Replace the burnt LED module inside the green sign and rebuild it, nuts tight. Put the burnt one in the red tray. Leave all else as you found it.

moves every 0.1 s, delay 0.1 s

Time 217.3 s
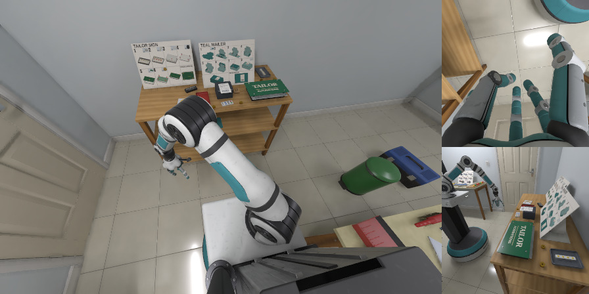C555 R432706354500600499421499439026t500488647i586472646m514521655r488522656l415472647e483563316 E489555

R501520500e499522500
R501520500e499522500
R501520499e499522500
R501519499e499521500
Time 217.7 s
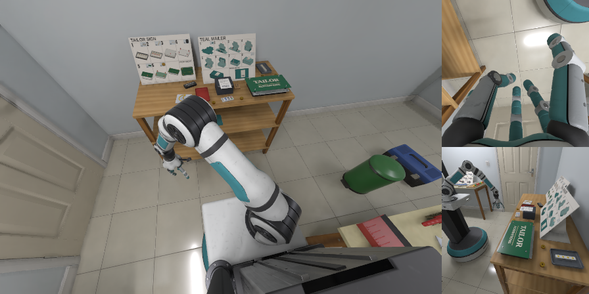C555 R432706354500600499421499439026t500488647i586472646m514521655r488522656l415472647e483562316 E489555

R501519499e499521500
R500518500e500521500
R501520500e499522500
R501519499e499521500
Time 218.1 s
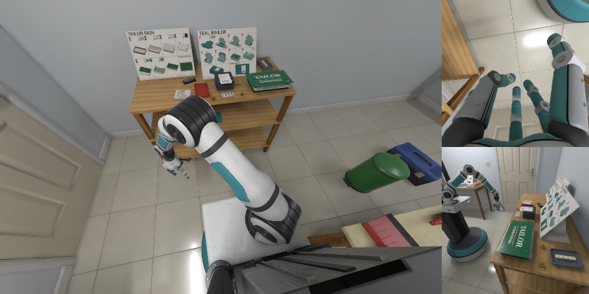C555 R432706354499600499421499439026t500488647i586472646m514521655r487522656l415472647e483562316 E489555

R501518499e500520500
R500519500e499521500
R501519500e499521500
R501517499e500519499
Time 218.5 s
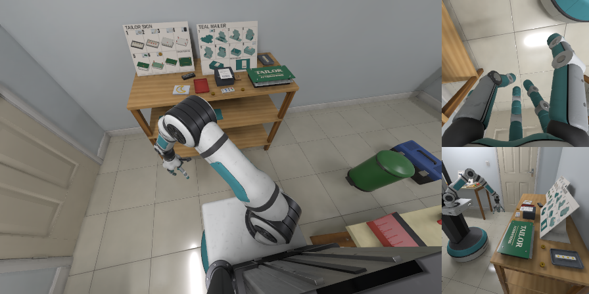C555 R432706354500600499421499439026t500488647i586472646m514521655r488522656l415472647e483563316 E489555

R501514499e501518498
R500510500e501515498
R500506500e500510499
R501503500
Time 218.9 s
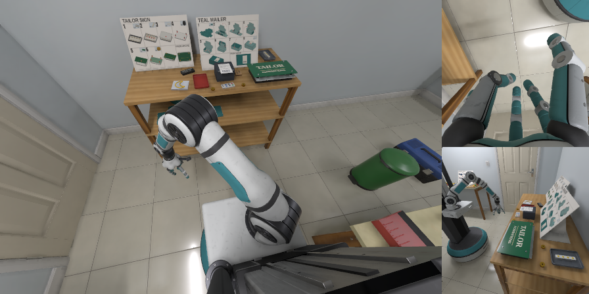C555 R432704354500600499421499439026t500488647i586472646m514521655r488522656l415472647e484562316 E489555

hold
hold
hold
R500491499500501500500
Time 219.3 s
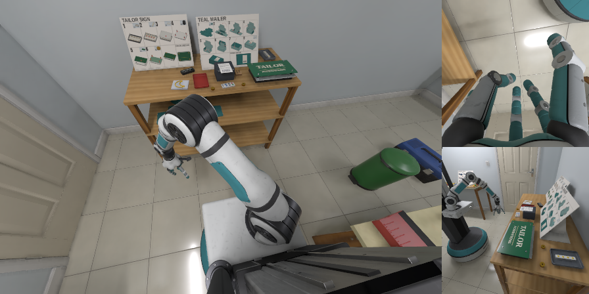C555 R432704354500600499421499439026t500488647i586472646m514521655r488522656l415472647e483562316 E489555

R500481499501502500500
R501465500501503501500
R501452500501505501500
R501443499501506501500
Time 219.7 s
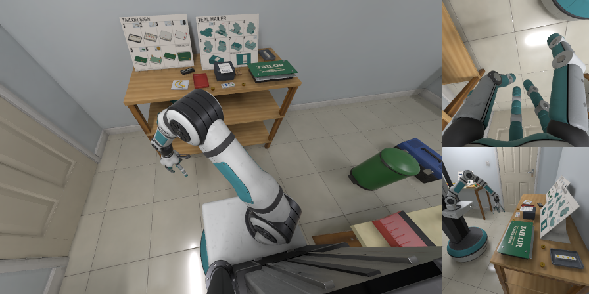C555 R432693354499600501419499442026t500488647i586472646m514521655r488522656l415472647e487557313 E489555

R500441499501506501500
R501440499501506500500
R501440500501506500500
R501440500501506501500
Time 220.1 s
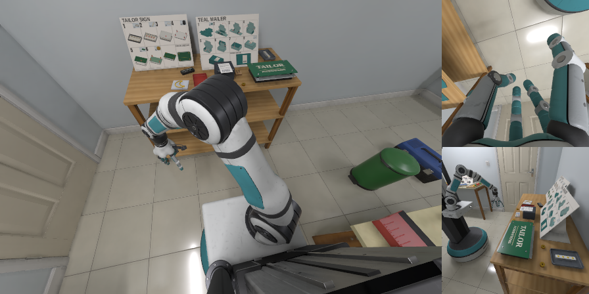C555 R432664354498600503413499451026t500488647i586472646m514521655r488522656l415472647e500542303 E489555

R501440500501506501500
R501440499501506501500
R500441499501506501500
R500444500500506500500
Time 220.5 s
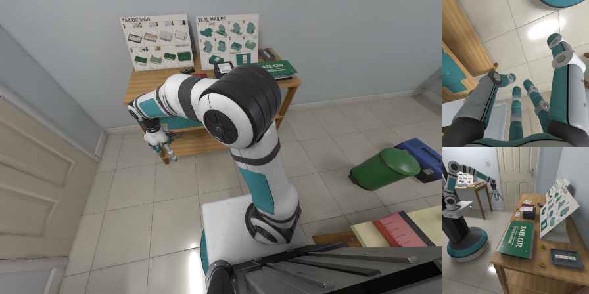C555 R432642354496600505409498458026t500488647i586472646m514521655r488522656l415472647e507536297 E489555

R502449500500506500500
R507458503501509502500
R513468507502514503500
R523481514503521504500
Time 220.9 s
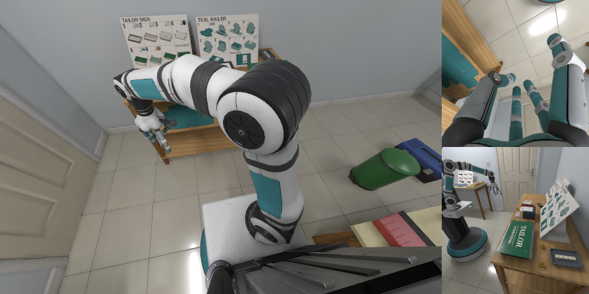C555 R433622355495600507405497469026t500488647i586472646m514521655r488522656l415472647e514532292 E489555

R532492520504527506500
R541497526505534509500
R547499530505539511500
R550499532504541512500
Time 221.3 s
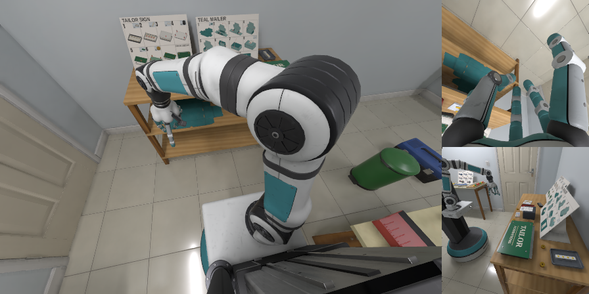C555 R450618367488598518403484521026t500488647i586472646m514521655r488522656l415472647e527528286 E489555

R551499532504541514500
R551500531504541515500
R550500531503541516500
R550499532502540517500
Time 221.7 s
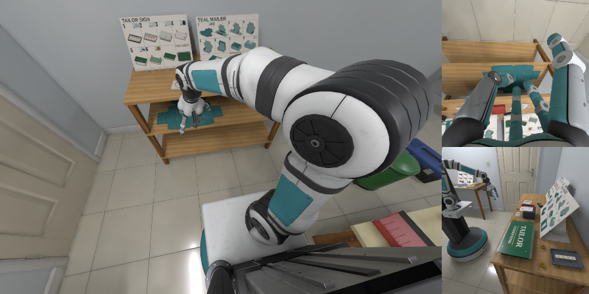C555 R469618380483594531433466566026t500488647i586472646m514521655r488522656l415472647e534527281 E489555

R550499532502539519500
R550500532502539520500
R551500532501538521500
R551500532501537522500
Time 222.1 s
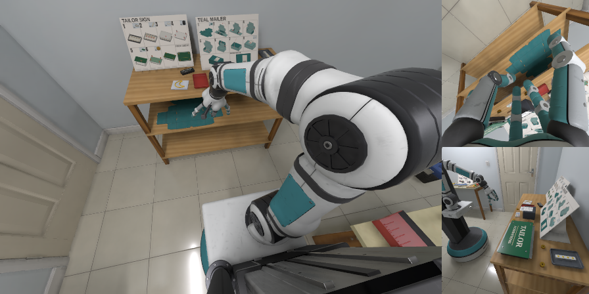C555 R490618394478587544493453588026t500488647i586472646m514521655r488522656l415472647e537527278 E489555

R550500532501536523500
R550500532501535524500
R550500532501535526500
R550500532501534527500
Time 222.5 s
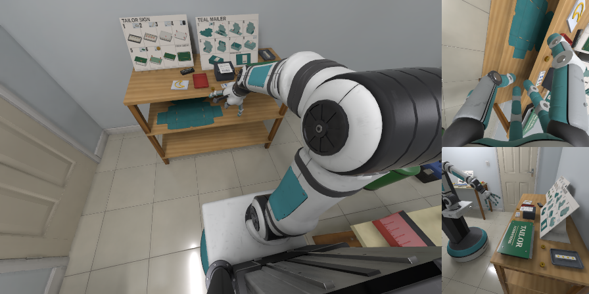C555 R515618411475577559561465571026t500488647i586472646m514521655r488522656l415472647e539527281 E489555

R550501532501532527500
R549500532501530528500
R548500531501529529500
R548500531501529530500
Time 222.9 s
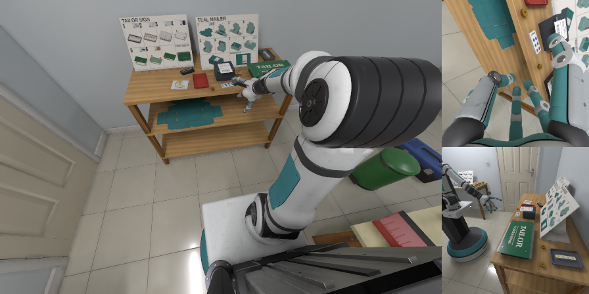C555 R534618423475567570592495538026t500488647i586472646m514521655r488522656l415472647e540528288 E489555

R548500532502528531500
R549499532502527533500
R549499532503525534500
R549499532503524535500
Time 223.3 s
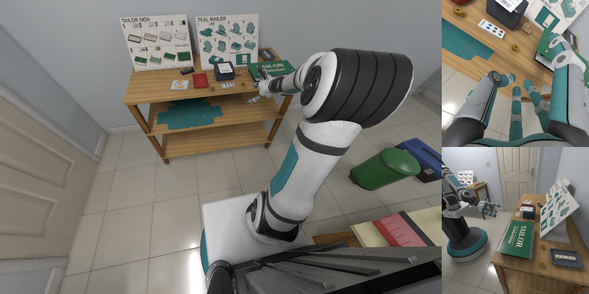C555 R555618437477554581591541499026t500488647i586472646m514521655r488522656l415472647e546531300 E489555

R549500532503522536500
R548499532504520536500
R548499532504519537500
R545499530504517536500
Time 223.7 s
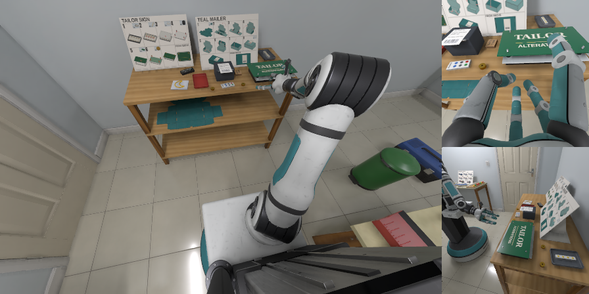C555 R579618453480537591546585475026t500488647i586472646m514521655r488522656l415472647e558541317 E489555

R541500527504514533500
R530499520504510525500
R517499513503506516500
R507498506502502507500
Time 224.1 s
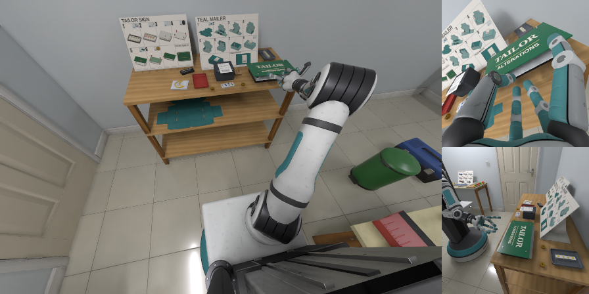C555 R592618462483526595508596475026t500488647i586472646m514521655r488522656l415472647e564548324 E489555

hold
hold
R498499499500500500500
R499499499
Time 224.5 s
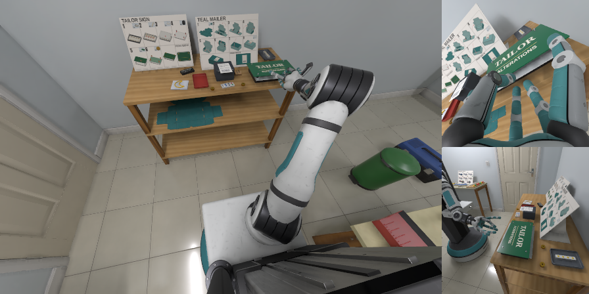C555 R594618463483524595504597476026t500488647i586472646m514521655r488522656l415472647e566549326 E489555

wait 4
R498498499
hold
hold
hold
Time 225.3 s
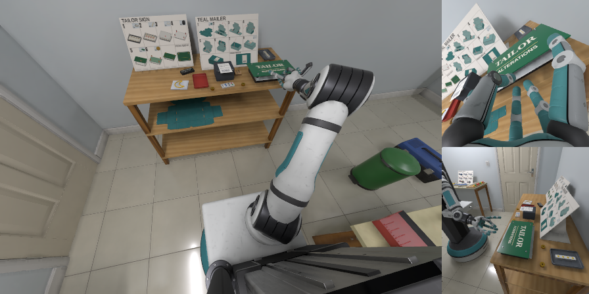C555 R593618463483524595504597476026t500488647i586472646m514521655r488522656l415472647e565549326 E489555

R498500506498500500500
R496502513496501499500
R494504521494501498500
R493505526493500498500
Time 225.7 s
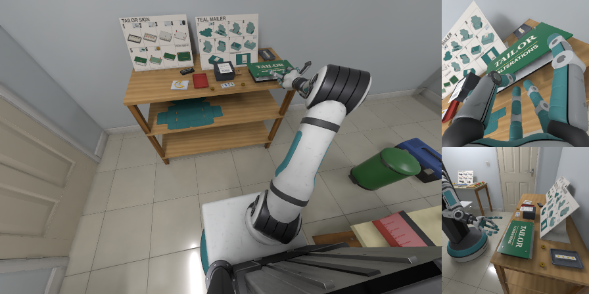C555 R592619467483529594505596472026t500488647i586472646m514521655r488522656l415472647e565552329 E489555

R493505525493500499500
R495505520495501499500
R496503515
R497501510500500500500
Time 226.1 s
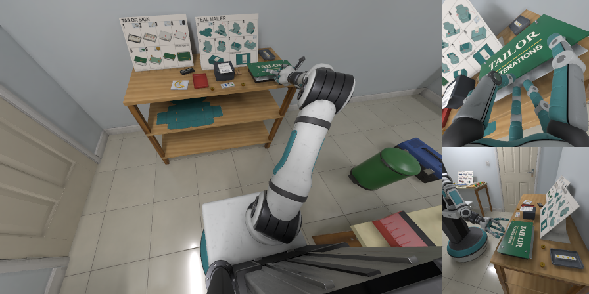C555 R590622478484537592507593463026t500488647i586472646m514521655r488522656l415472647e564557335 E489555

R498500506502500501500
R499500504504500501500
R499500501508500501500
R499499499511500502500
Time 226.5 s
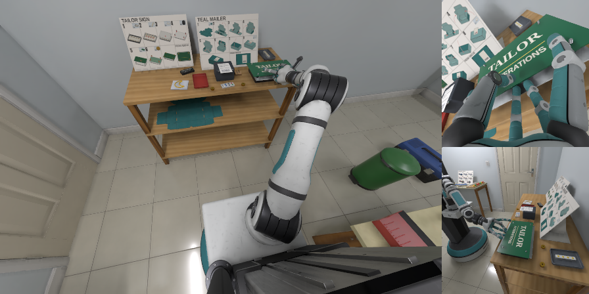C555 R589622481484533593506594467025t500488647i586472646m514521655r488521655l415472647e565559336 E489555

R499499501511500502500
R500498504510500502500r499500500
R499497506508500501500
R499497507
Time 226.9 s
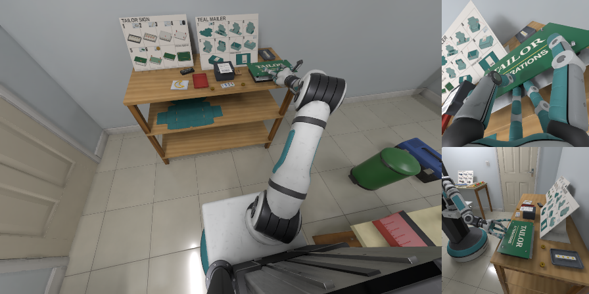C555 R589622481483520596503598480027t500488647i586472646m514522655r488522656l415472647e566561338 E489555

R497497512
R497497516499500500500
R496498518498500500500
R496497517497500499500
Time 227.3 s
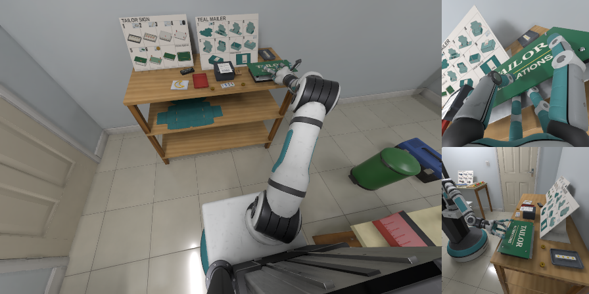C555 R588622488483518597503598482027t500488647i586472646m514522655r487522655l415472647e565566342 E489555

R496498515
R497497513498500500500
R499498507
hold
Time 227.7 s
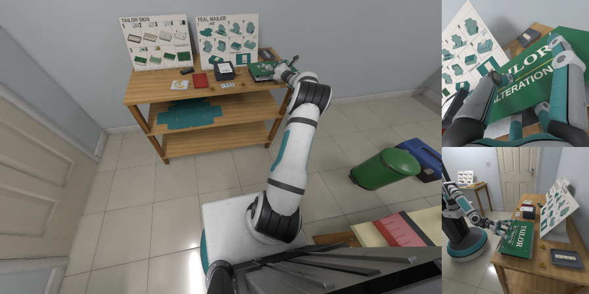C555 R587621494483522596504597478027t500488647i586472646m514522655r487523656l415472647e565571344 E489555

R500498499
hold
Rt500511496
Rt500521488
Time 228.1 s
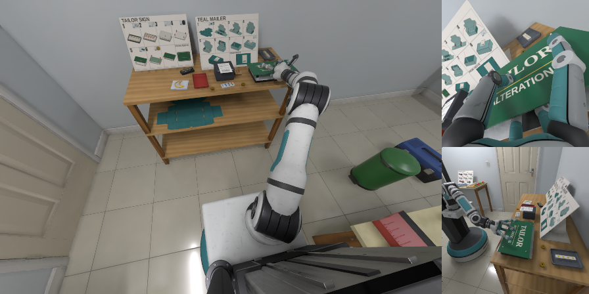C555 R587621494483522596503597478027t500488646i586472646m514522655r487523656l415472647e565571344 E489555

hold
hold
Rt500503497
hold
Rt500501500
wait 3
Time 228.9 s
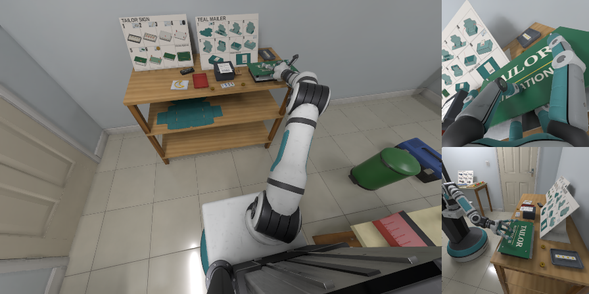C555 R587621494483522596503597478025t500508636i586472646m514522655r487523656l415472647e565571344 E489555

Rt500516478
Rt500517477
Rt500514481m500497499r500497499
Rt500509488m500494499r500493499
Rt500508490m499493499
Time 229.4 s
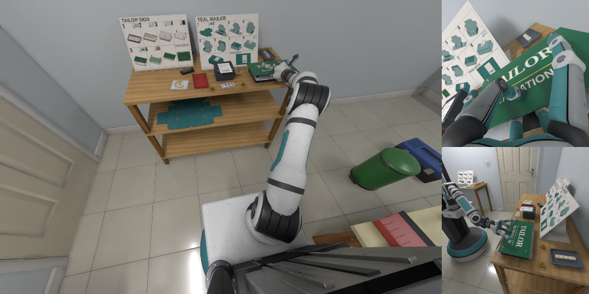C555 R587621495483522596504598479031t500514628i586472646m514525656r488525656l415472647e565571345 E489555

Rt500507492
hold
hold
hold
R499497499501500500500
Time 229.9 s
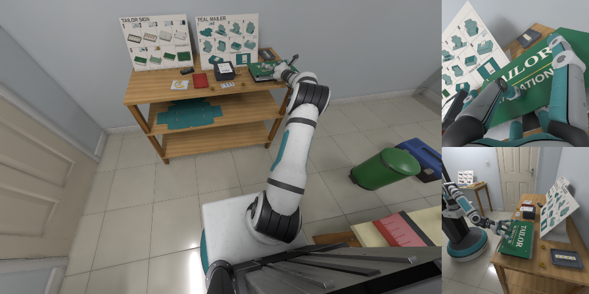C555 R587621495483522596503598479030t500513629i586472646m514524656r487525656l415472647e565571345 E489555

R499495498503500500500
R499494498505500501500
R500493498506500501500
R501490498506500501500
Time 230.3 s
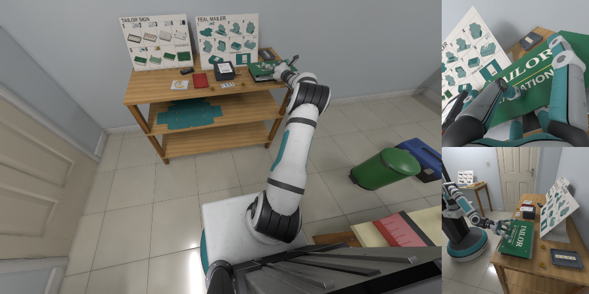C555 R587620494483516597503599484032t500513628i586472646m514526656r487526656l415472647e565571344 E489555

R500486497505500501500
R500481498
R500478499502500500500
R500480499
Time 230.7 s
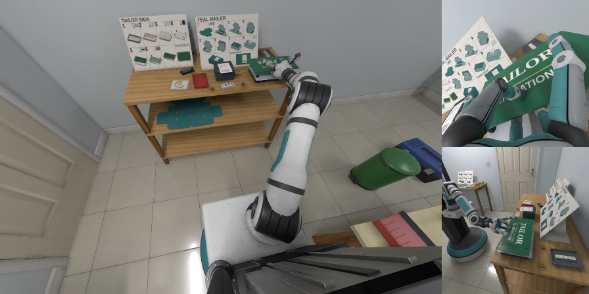C555 R587614494483511598502599489032t500513628i586472646m514526656r487526656l415472647e565569344 E489555

R499486499
R499492499
hold
hold
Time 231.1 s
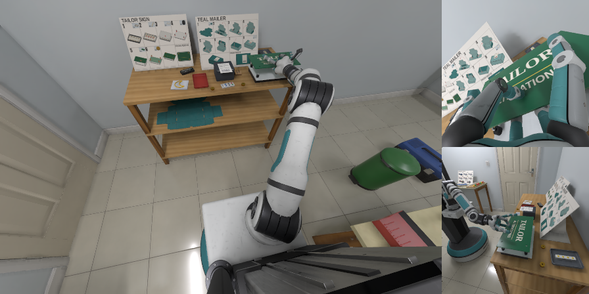C555 R587609494483510598502599490032t500513628i586472646m514526656r487526656l415472647e565567342 E489555

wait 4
R501498494
R502498488
R504497478
R505498468
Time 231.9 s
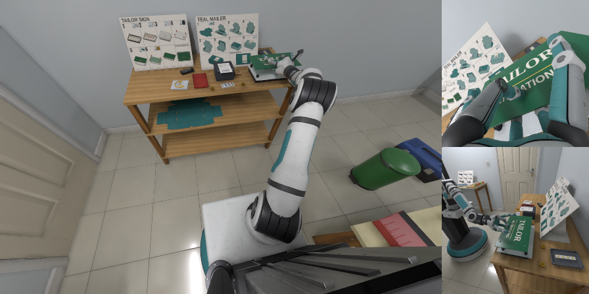C555 R588610489483510598502599490032t500513628i586472646m514526656r487526656l415472647e565563339 E489555

R508498456
R509498448
R510498442
R510499441
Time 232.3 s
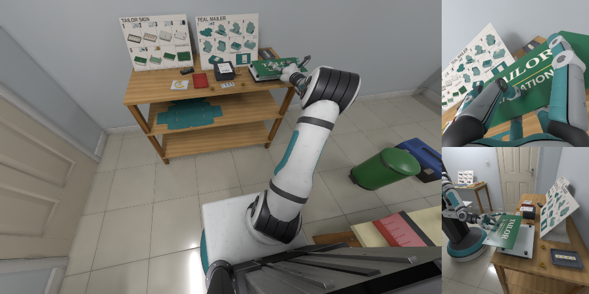C555 R592609468483510598502599490032t500513628i586472646m514526656r487526656l415472647e565550327 E489555

R509499446
R508500452
R506505456
R505511460
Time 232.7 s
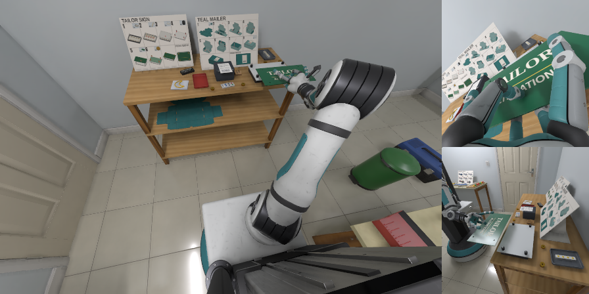C555 R595610449483510598502599490032t500513628i586472646m514526656r487526656l415472647e564543318 E489555

R502521467
R500529475
R496537484
R494540491
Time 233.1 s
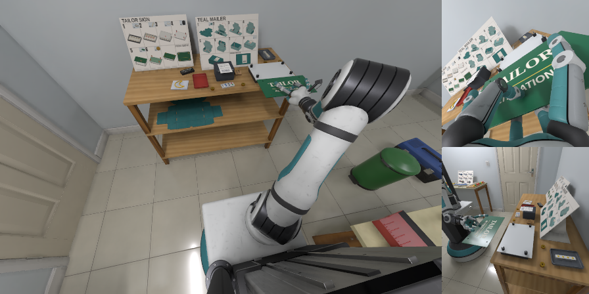C555 R595620436483510598502599490032t500513628i586472646m514526656r487526656l415472647e566541314 E489555

R493547496500500500500
R492553497
R490557497
R490558497
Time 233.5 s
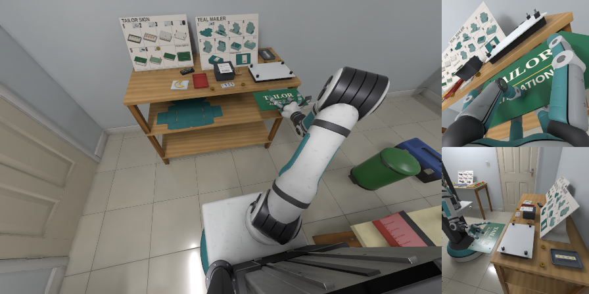C555 R592642434483511598502599490032t500513628i586472646m514526656r487526656l415472647e571550323 E489555

R490559497
R490559497
R490558497
R490555497
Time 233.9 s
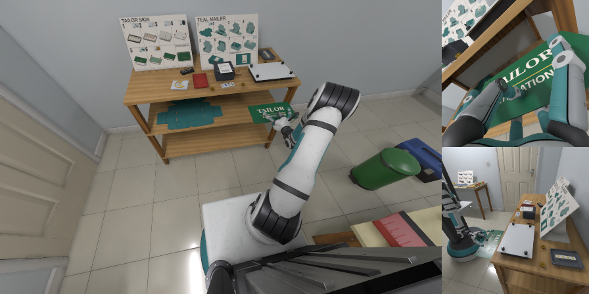C555 R587672433483510598502599490032t500513628i586472646m514526656r487526656l415472647e578571339 E489555

R491549498
R492542501
R492537507
R491532514
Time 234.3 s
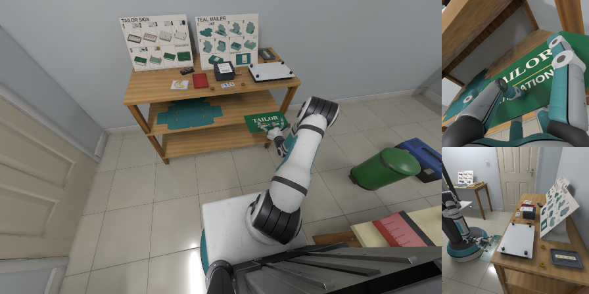C555 R584692434483510598502599490032t500513628i586472646m514526656r487526656l415472647e580588346 E489555

R491524524
R491515532
R491507537
R492501539
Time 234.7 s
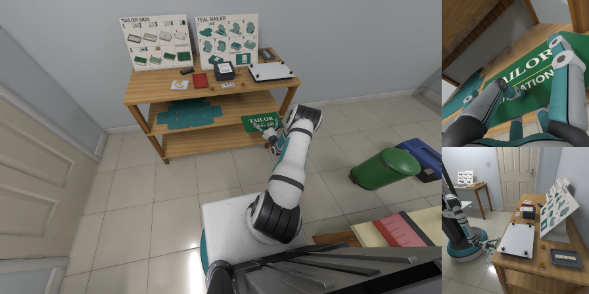C555 R580700445482510598502599490032t500513628i586472646m514526656r487526656l415472647e577597351 E489555

R492498537500500499500
R494497532
R495497523
R497497514
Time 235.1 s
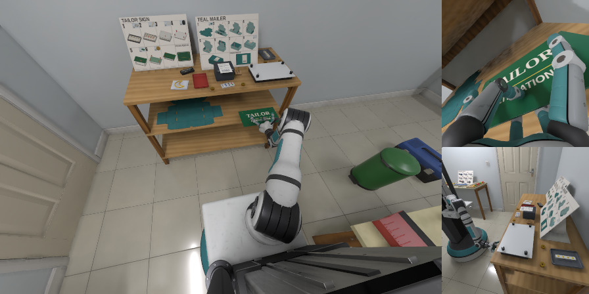C555 R578700461482510598503599490032t500513628i586472646m514526656r487526656l415472647e571603354 E489555

R499498506
hold
hold
hold
hold
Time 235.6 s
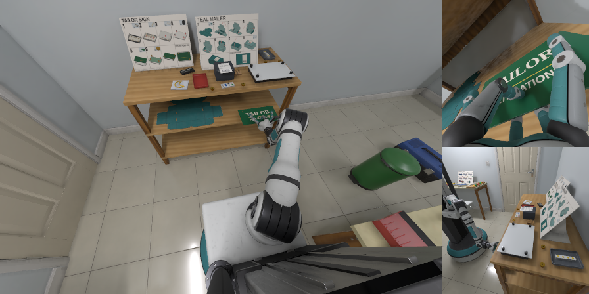C555 R577700463483511598503599489032t500513628i586472646m514526656r487526656l415472647e570605355 E489555

R500498500500500500500
hold
R499498499
hold
hold
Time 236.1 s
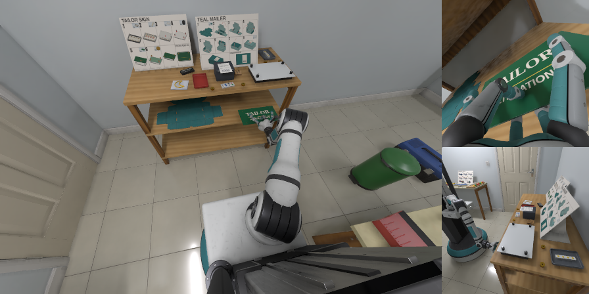C555 R577700463483511598503599489032t500513628i586472646m514526656r487526656l415472647e570605355 E489555

R500502500
R500506500
R500511499
R500513500500500500500
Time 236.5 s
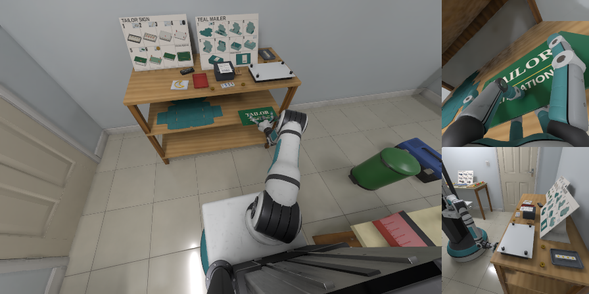C555 R577703464483511598503599489032t500513628i586472646m514526656r487526656l415472647e570606355 E489555

R500513499
R499508500500501499500
R499505499499501499500
R500502500
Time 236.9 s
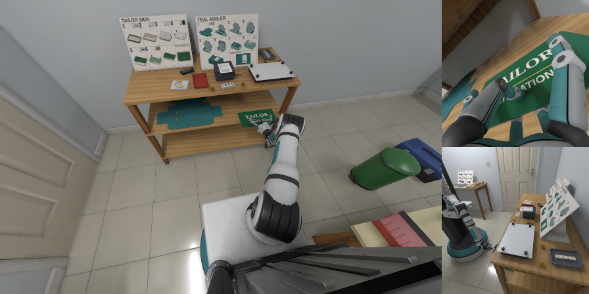C555 R577708464483512598503599488032t500513628i586472646m514526656r487526656l415472647e570611355 E489555

hold
R500499499
hold
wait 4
R500500500
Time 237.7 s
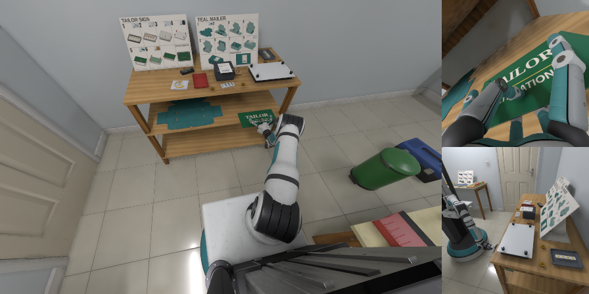C555 R577709464483513598503599487032t500513628i586472646m514526656r487526656l415472647e570612355 E489555

R500501500
hold
hold
hold
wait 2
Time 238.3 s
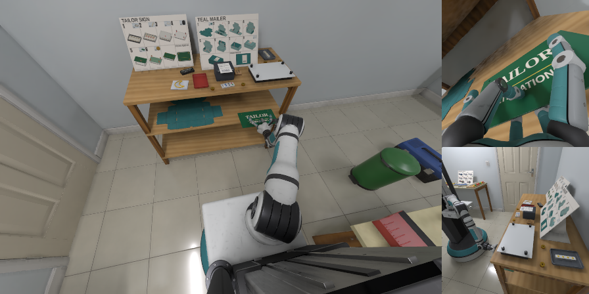C555 R577709464483513598503599488032t500513628i586472646m514525656r487525656l415472647e570612356 E489555

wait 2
Rt500483513m499500500r500501500
Rt500478513m500501500r500501500
R500499499t500479511m500501500r500501500
R500499499t500480507m501500500r500499500
Rt500490505r500499500
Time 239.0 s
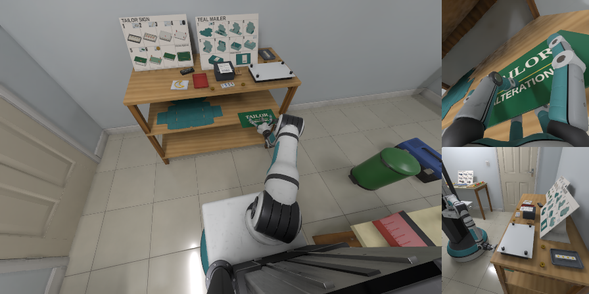C555 R577709464483513598503599488029t500492641i586472646m514526656r487526656l415472647e570612356 E489555

Rt500495504
Rt500500502
Rt500500501m499500500
Rt500500501
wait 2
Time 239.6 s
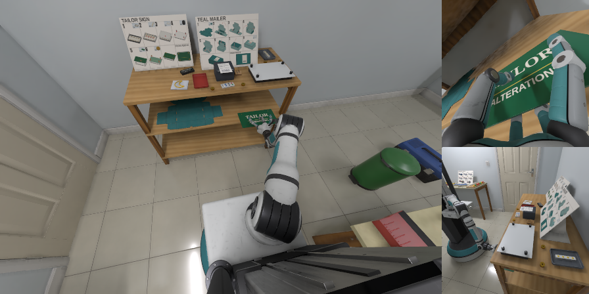C555 R577710464483513598503599488033t500484646i586472646m514526656r487525656l415472647e570613356 E489555

R501501499501500501500
R501502497502500502500
R502504494502500501500
R502503491
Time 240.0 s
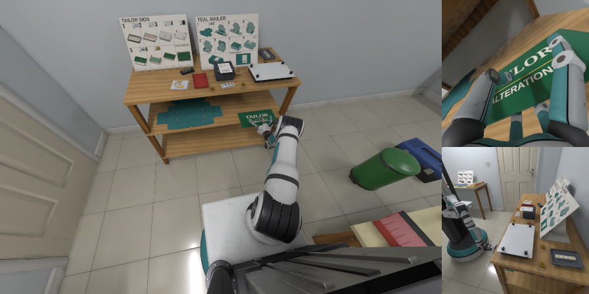C555 R578711462483511598502599489033t500484647i586472646m514526656r487525656l415472647e571615355 E489555

R503502484
R504500476
R505499469
R506499467
